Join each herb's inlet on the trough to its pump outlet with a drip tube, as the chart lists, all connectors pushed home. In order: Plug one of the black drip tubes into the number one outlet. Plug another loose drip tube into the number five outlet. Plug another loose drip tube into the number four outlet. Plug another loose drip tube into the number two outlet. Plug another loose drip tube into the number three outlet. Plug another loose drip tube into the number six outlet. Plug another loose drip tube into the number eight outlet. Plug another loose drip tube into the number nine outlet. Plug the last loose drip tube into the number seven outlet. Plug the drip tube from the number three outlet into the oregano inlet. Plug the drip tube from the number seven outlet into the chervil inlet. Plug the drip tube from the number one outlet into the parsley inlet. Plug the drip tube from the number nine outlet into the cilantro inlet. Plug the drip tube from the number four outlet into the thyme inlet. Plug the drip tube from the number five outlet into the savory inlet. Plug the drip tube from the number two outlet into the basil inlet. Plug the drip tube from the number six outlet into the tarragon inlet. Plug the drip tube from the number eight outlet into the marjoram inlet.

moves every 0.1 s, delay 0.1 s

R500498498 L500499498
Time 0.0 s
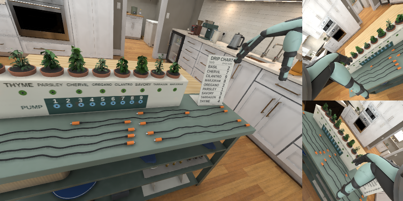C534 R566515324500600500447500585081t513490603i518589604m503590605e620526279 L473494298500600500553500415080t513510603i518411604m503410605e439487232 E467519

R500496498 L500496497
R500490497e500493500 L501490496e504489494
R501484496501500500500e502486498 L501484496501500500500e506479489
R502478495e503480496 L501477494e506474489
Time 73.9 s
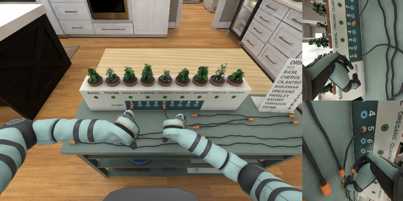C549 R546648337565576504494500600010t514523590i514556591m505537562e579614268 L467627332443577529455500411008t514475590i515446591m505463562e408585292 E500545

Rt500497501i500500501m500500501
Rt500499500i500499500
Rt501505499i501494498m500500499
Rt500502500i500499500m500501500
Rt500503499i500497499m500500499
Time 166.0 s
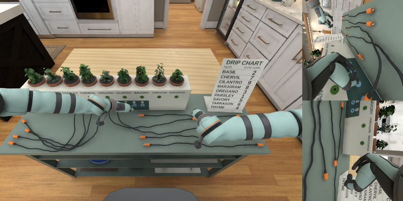C549 R559627332557577529455500589008t515525591i515554592m505537562e612563286 L469639356497583556400500494000t515469591i516452592m506464562e400557297 E500545

L512506503501495500500
L514508504501494500500
L516509505500493500500
L516508505500493500500
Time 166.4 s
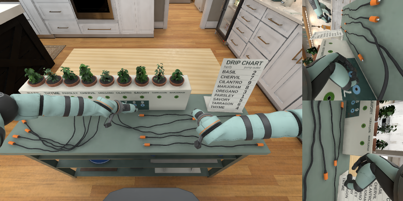C549 R559627332557577529455500589008t515525591i515554592m505537562e612563286 L475644358491583555401500484000t515469591i516452592m506464562e405565298 E500545

L516508505501493500500
L516509504501493500500
L516509504501493500500
L515509505501493500500
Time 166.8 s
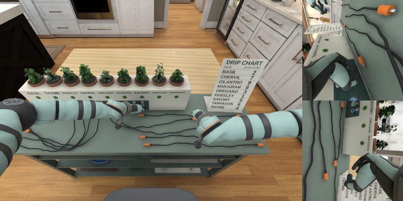C549 R559627332557577529455500589008t515525591i515554592m505537562e612563286 L482648360485583554403500474000t515469591i516452592m506464562e411574299 E500545

L515509505501493500500
L514510504501493500500
L508512500501493500500
L503513495501494500500
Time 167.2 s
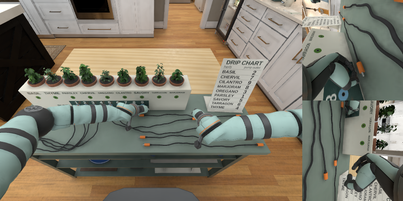C549 R559627332557577529455500589008t515525591i515554592m505537562e612563286 L487653362480582553406500465000t515469591i516452592m506464562e417580299 E500545

L500509487501494500500
L499502483501494500500
L499500485500495500500
L499499489500496501500
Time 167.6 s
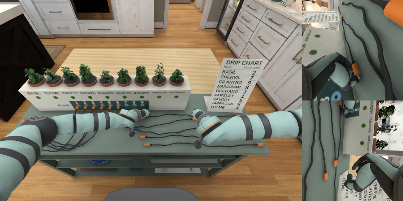C549 R559627333557577529455500589008t515525591i515554592m505537562e612563286 L487656357475582551410500456000t514469591i516452592m506464562e418587295 E500545

L499493491500497501500
L500487493500496500500t500503500i499497500
L500488495501490500500t500507500i499493500e503501500
L500492497501485501500i499494500e511508499
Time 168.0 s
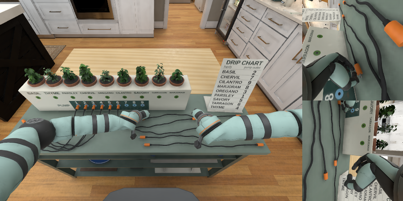C549 R559627333557577529455500589008t515525591i515554592m505537562e612563286 L487652354470582549415500448002t514471591i515449592m506464562e417588294 E500545

L500494498501483502500e515512497
L500495498501482502500
L500495498501482501500
L500495498501482501500
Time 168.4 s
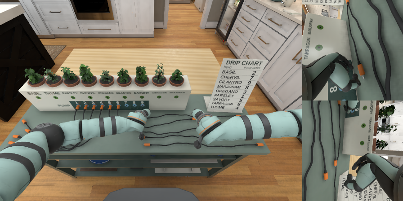C549 R559627333557577529455500589008t515525591i515554592m505537562e612563286 L487651354458581541429499429008t514475591i515446592m506464562e421592293 E500545

L500494498501482502500
L500495498501482502500
L500495499501482502500
L500495499501482501500e524506498
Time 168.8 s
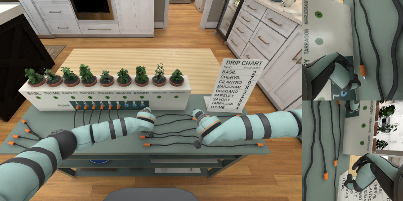C549 R559627333557577529455500589008t515525591i515554592m505537562e612563286 L486649353446580527454499411008t514476591i515446592m506464562e433599290 E500545

L500494498501482501500
L500494498501482502500
L500495498501483502500
L501495499501483501500
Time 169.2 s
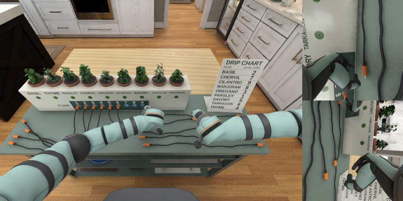C549 R559627333557577529455500589008t515525591i515554592m505537562e612563286 L486647352439578512480499402008t514476591i515446592m506464562e443602288 E500545

L501495499501482501500
L500495498501482502500
L500497499501483502500
L501500499501484501500e526488505
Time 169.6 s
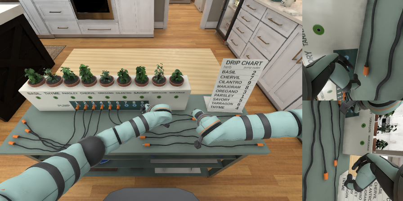C549 R559627333557577529455500589008t515525591i515554592m505537562e612563286 L486646351436577495507499400008t514476591i515446592m506464562e455601287 E500545

L500502499501488501500
L499502499500492500500
L499501499
hold
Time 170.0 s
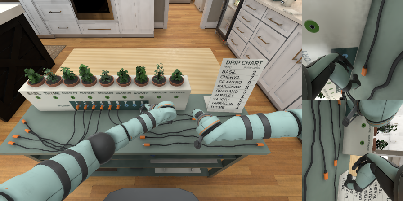C549 R559627333557577529455500589008t515525591i515554592m505537562e612563286 L487648351437577487520500402008t514476591i515446592m506464562e461597288 E500545

hold
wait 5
L499504497501499500500e502496503
L500510496501498500500e505494504
L500514497500498500500e509493503
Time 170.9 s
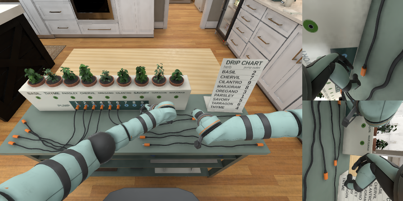C549 R559627333557577529455500589008t515525591i515554592m505537562e612563286 L487650351437577487521500402008t514476591i515446592m506464562e462596289 E500545

L500515498e511492502
L499511498500499500500e510493502
L499506499e507495502
L499503499e503497501
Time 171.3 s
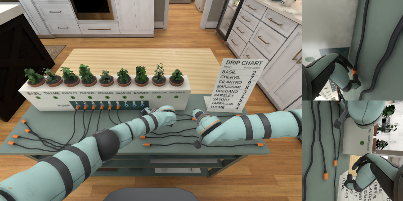C549 R559627332557577529455500589008t515525591i515554592m505537562e612563286 L487656350437576485523500403008t514476591i515446592m506464562e466594289 E500545

Le501499500
Lt501495500i501505500
hold
hold
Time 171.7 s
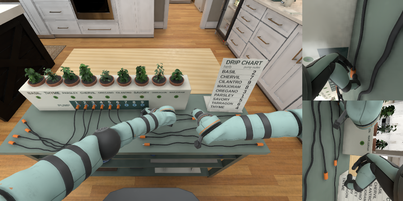C549 R559627333557577529455500589008t515525591i515554592m505537562e612563287 L487656351437576486523501403006t514474590i515447592m506464562e466593290 E500545

Li501505500
Lt501497498i501506497m500500499
Lt502490494i503512493m500500498
Lt503485491i504516490m500500497
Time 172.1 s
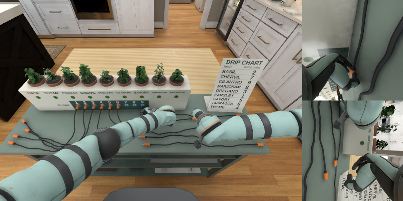C549 R559627333557577529455500589008t515525591i515554592m505537562e612563286 L487655351437577486523501403003t514472590i515448592m506464562e466593290 E500545

Li503515491
Lt502485492i502516491m500500497
hold
Lm500500497
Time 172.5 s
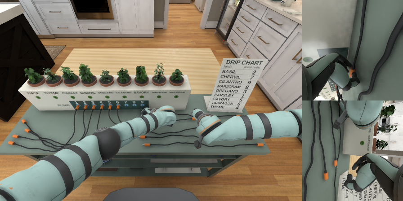C549 R559627333557577529455500589008t515525591i515554592m505537562e612563286 L487656351437577486523501403002t515471589i515449591m506464558e466593290 E500545

hold
hold
L498493498500502500500m500500498
L498487498499505499500e480501507
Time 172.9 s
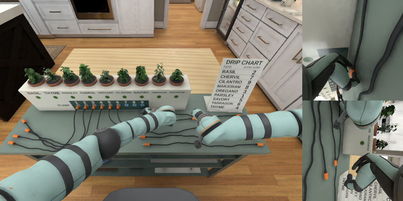C549 R559627333557577529455500589008t515525591i515554592m505537562e612563286 L487655350437577486522501402001t515471590i516449591m506464555e464594290 E500545

L497486499499511499500e472500509
L497489499499516499500t502485491i503516490m500499498
L496491498498518498500
L496492498498519498500
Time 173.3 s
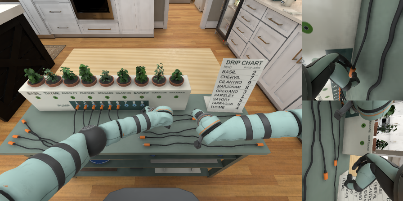C549 R559627332557577529455500589008t515525591i515554592m505537562e612563286 L486651351437578499500498400001t515470589i515450591m506463553e450595293 E500545

L496493499498519498500
L495494500498518498500
L494494501498518498500
L494493500498518498500
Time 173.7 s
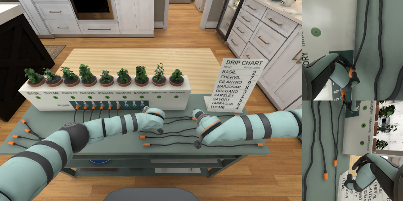C549 R559627333557577529455500589008t515525591i515554592m505537562e612563286 L485649351441580514472496404001t515470589i515450591m506463553e437593295 E500545

L494493500498518498500
L494495500498519497500
L493495500498519497500
L492496500498518498500
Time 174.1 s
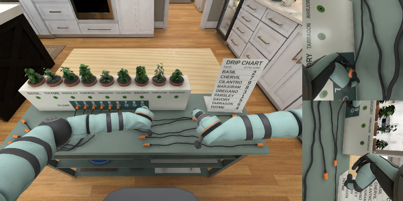C549 R559627333557577529455500589008t515525591i515554592m505537562e612563286 L483647352450582528446495416001t515470589i515450591m506463553e424588297 E500545

L493496501498518498500
L493496501498519497500
L493496501498519497500
L493496502498518497500
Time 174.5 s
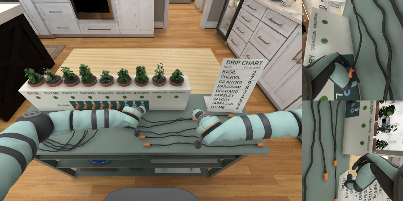C549 R559627333557577529455500589008t515525591i515554592m505537562e612563286 L480646353462584538424495435001t515470589i515450591m506463553e414581297 E500545

L493496502498518498500
L493496502498519498500t502485492i504517490
L493497503498519497500e489478504
L493498503498519497500e493476506
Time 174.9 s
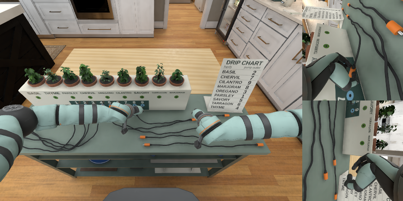C549 R559627333557577529455500589008t515525591i515554592m505537562e612563286 L478645354476586545409496459001t515470589i515450591m506463553e407573297 E500545

L494498504498519498500
L496498505498518498500
L497499506498518497500
L498500506498518497500
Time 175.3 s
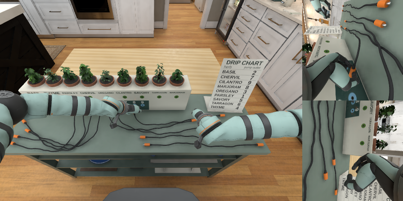C549 R559627332557577529455500589008t515525591i515554592m505537562e612563286 L477645356490588547401498483001t515470589i515451591m506463553e407565300 E500545

L499500507499513499500
L499499507499507500500
L499499504499503500500t501486493i503515491
Lt500491496i502511494m500499499
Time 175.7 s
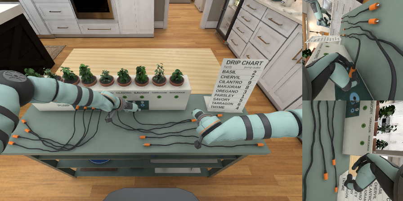C549 R559627332557577529455500589008t515525591i515554592m505537562e612563286 L477646359500589547400500500001t515470589i515451591m506463553e417553306 E500545

Lt500494498i502508496
hold
hold
Lm500500501
